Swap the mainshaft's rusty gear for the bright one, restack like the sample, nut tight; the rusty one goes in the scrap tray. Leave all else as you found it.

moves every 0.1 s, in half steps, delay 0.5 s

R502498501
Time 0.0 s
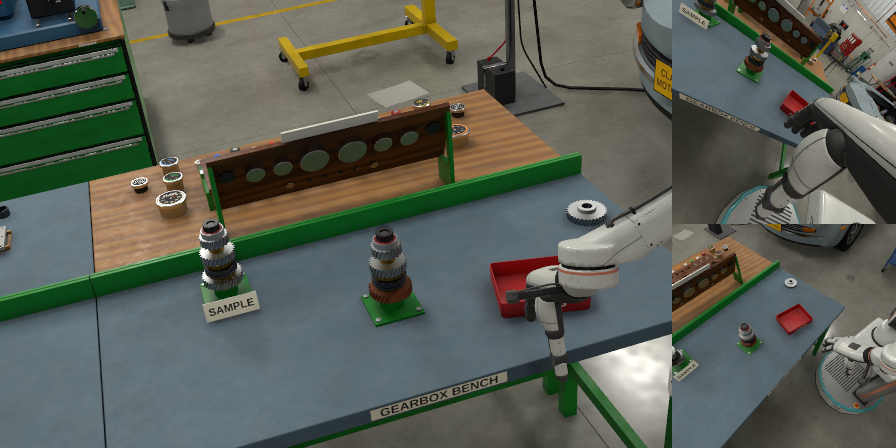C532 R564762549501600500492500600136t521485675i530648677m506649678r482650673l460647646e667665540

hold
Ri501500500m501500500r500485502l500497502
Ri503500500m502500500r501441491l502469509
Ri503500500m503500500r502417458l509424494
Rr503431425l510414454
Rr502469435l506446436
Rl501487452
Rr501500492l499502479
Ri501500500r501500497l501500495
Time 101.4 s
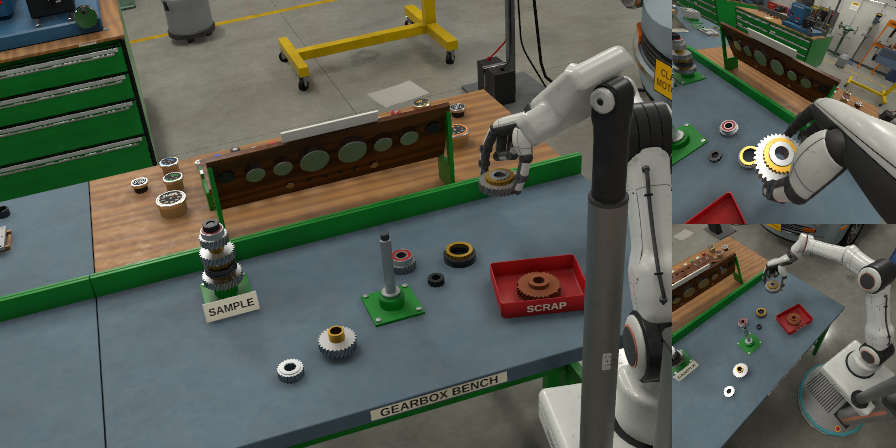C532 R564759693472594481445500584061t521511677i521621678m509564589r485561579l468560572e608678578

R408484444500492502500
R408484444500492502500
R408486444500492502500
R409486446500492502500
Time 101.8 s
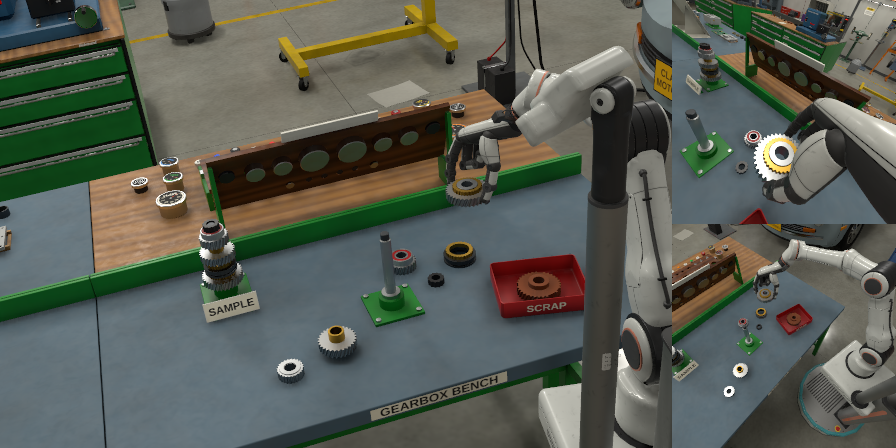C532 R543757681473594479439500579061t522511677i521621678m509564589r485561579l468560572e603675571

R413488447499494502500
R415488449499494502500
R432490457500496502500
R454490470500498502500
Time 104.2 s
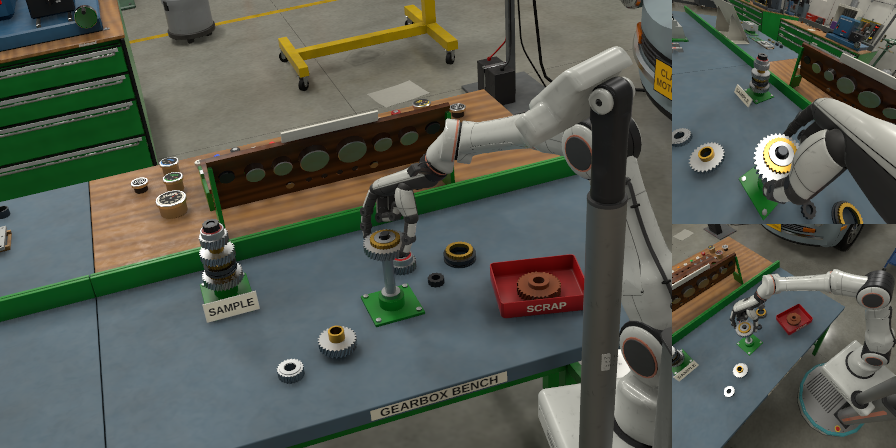C532 R496770654476594476429500571061t521511677i522621678m509564589r485561579l468560572e589675566

R503530497
R503516497
R503510497
R502500500
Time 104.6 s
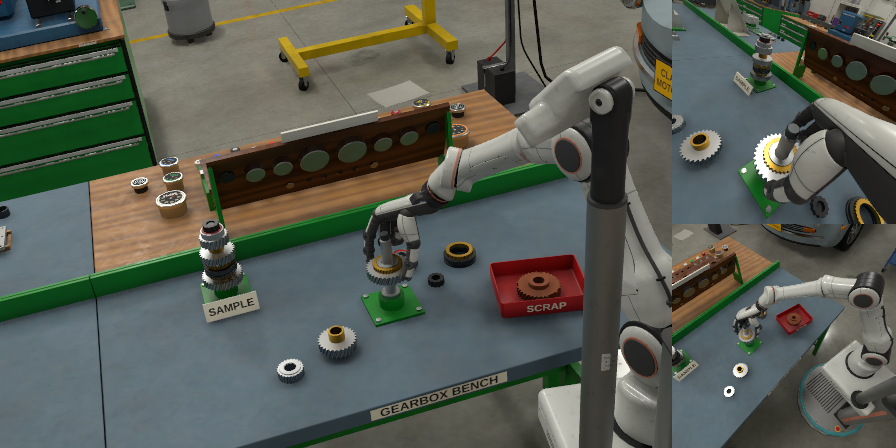C532 R496787654476594476429500571061t521511677i522621678m509564589r485561579l468560572e586678572

hold
hold
hold
R504490499t505545493i503456492
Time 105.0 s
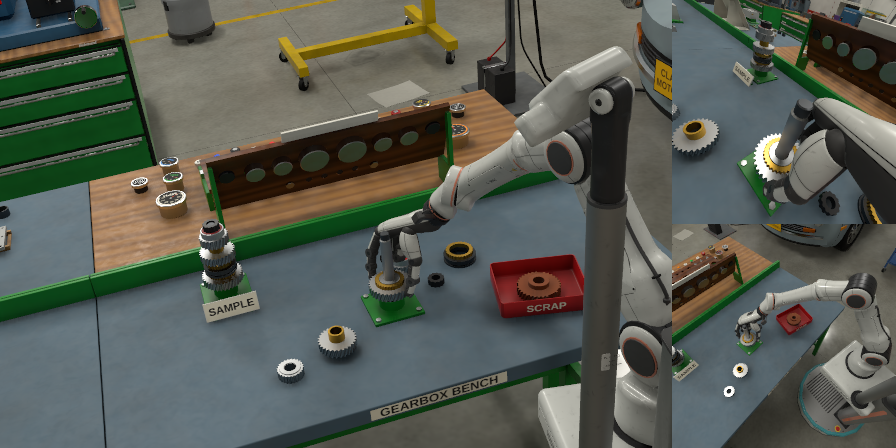C532 R496797654476594476429500571061t521511677i522621678m509564589r485561579l468560572e584681575

hold
hold
hold
R501498498t502527498i502473498
Rt500505500i500495500
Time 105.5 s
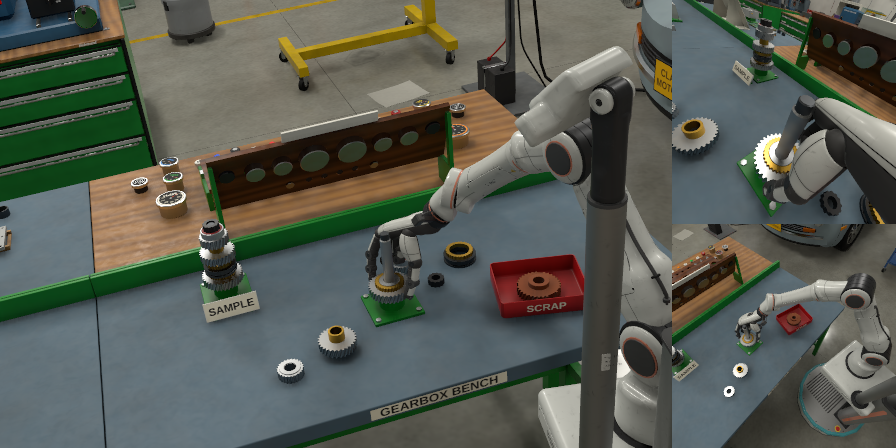C532 R496798654476594476430500571061t521511677i522622678m509564589r485561579l468560572e583681576

Rt499499500i500501500
Rt500499500i501501500
Rt500499500i500502500
Rt500498500i500502500
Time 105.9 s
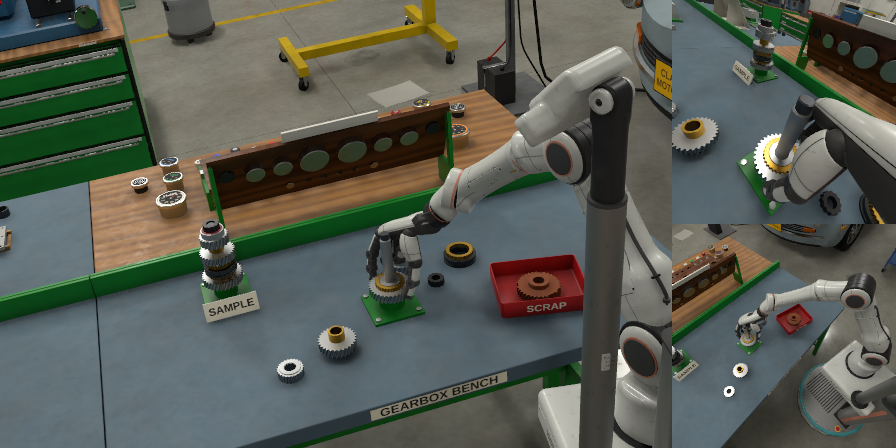C532 R496798654476594476430500571061t522511677i521621678m509564589r485561579l468560572e583681575

Rt500493500i500507500m500499505r500498503l501498503
Rt500489500i500511500m500498510r501499505l500499505
Rt500492500i500508500m500497511r501495507l500499506
Rt500497500i500503500m500499509r501498508l500499505
R502490500t500501500m500500506r499500506l501499503
R501472498m500501504r499501505l501500502
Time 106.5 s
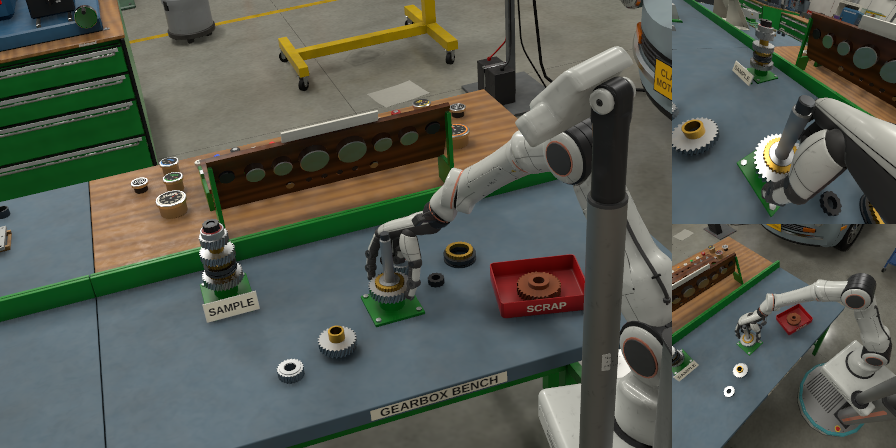C532 R496798654476594476430500571067t521507677i521625678m509564589r485561579l468560572e583681576

R503446497l502498505
R503418497r500500503l501498504
R504398499r500499502l501498503
R502390500m500500501
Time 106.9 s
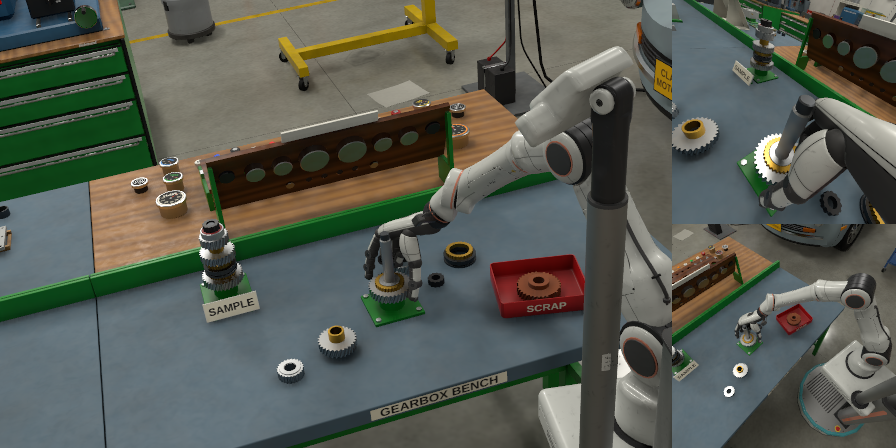C532 R496798654476594476430500571079t521498677i521635678m509561602r487557588l468558579e583681576

R501390498l500500501
R501392498
R499402496500498500500
R493420489
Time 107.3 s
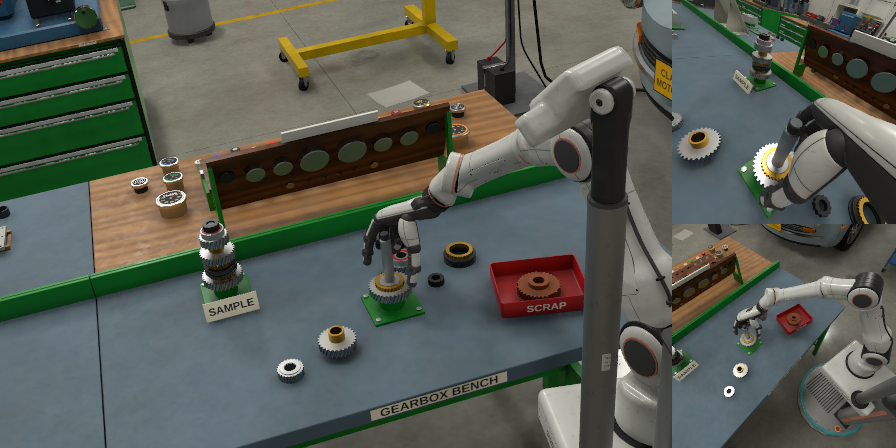C532 R496785654475594476430500571079t521498677i521634678m509562605r486558593l470556584e586678572

R477442475498494500500t500503500i500496500
R452464454498492500500t500509500i500491500
R431484438500490500500t500511500i500489500
R424496432500490500500t500510500i500489500
